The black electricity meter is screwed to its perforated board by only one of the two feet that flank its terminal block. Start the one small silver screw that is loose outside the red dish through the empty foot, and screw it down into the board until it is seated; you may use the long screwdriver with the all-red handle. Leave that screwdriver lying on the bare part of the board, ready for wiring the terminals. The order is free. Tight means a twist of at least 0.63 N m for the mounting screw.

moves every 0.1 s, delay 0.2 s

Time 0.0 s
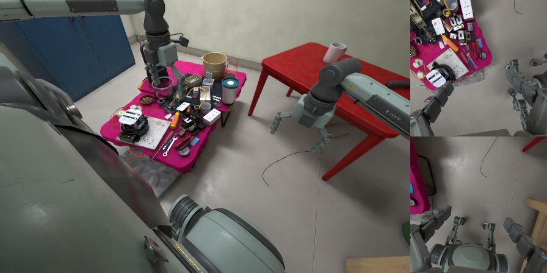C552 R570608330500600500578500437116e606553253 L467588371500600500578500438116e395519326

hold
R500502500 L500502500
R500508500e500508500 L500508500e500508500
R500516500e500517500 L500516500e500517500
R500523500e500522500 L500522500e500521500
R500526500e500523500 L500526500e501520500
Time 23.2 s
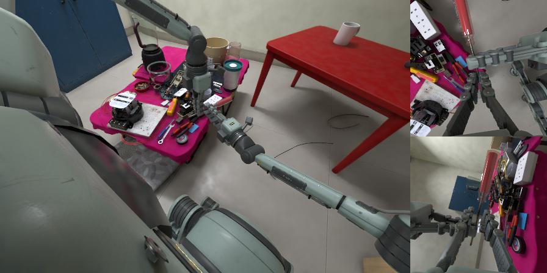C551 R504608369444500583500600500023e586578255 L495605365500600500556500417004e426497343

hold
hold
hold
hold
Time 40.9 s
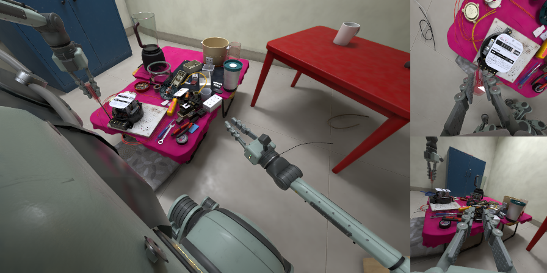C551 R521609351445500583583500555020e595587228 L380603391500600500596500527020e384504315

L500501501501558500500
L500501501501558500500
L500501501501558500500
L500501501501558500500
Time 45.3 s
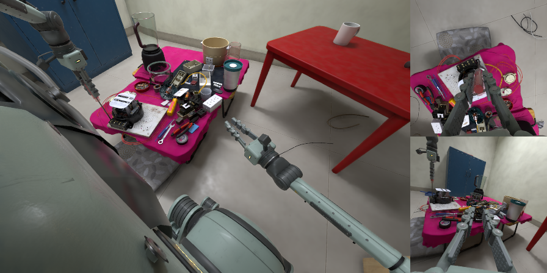C551 R521609351445500583583500555020e595587228 L380602392500600501414500550020e390497319

hold
L501500498e502497501
L503500497e503495501
hold
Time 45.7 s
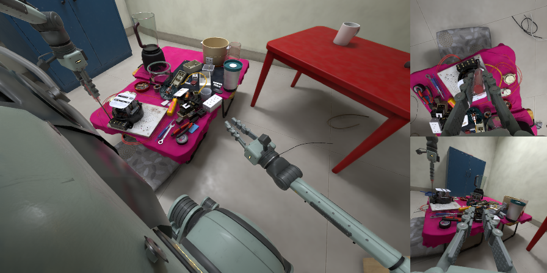C551 R521609351445500583583500555020e595587228 L380602392500600501413500549020e390497320

L502500498
hold
hold
hold
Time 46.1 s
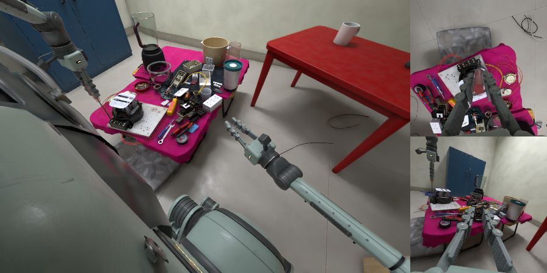C551 R525608350444500583583500556020e600586228 L385601390500600501413499549020e396495318

hold
L499500502
L497500503
L497500503
L498500503
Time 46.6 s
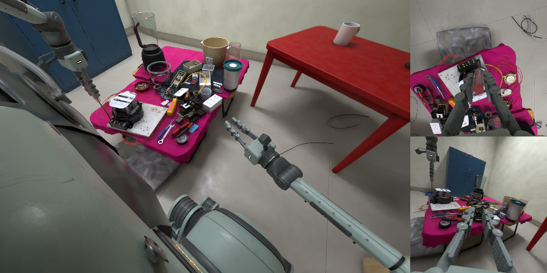C551 R525608350444500583583500556020e600586228 L385601390500600501413500549020e396495318

hold
hold
L500500500
L501501499
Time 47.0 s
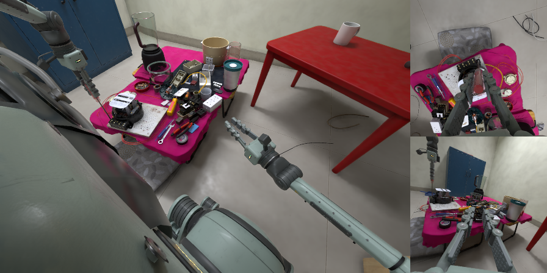C551 R525608350444500583583500556020e600586228 L384601390501600499413501549020e395497319

L501501499
hold
hold
L501500500500503501500
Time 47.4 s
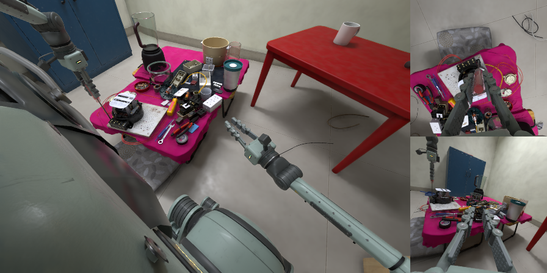C551 R525608350444500583583500556020e600586228 L384602390501600500413500549020e396496318

L501501499500509501500
L501501499501528500500
L500501499501547500500
L501501500500556501500
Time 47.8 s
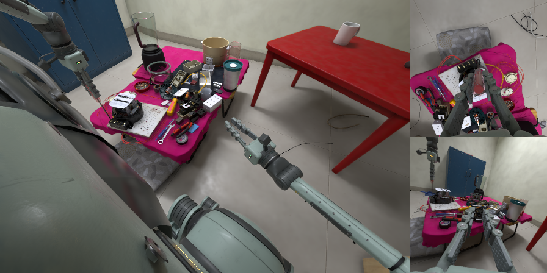C551 R525608350444500583583500556020e600586228 L385602390500600500416500554020e395496318

L500501500500558500500
L500501500500558500500
L500501499500558500500
L500501499501558501500
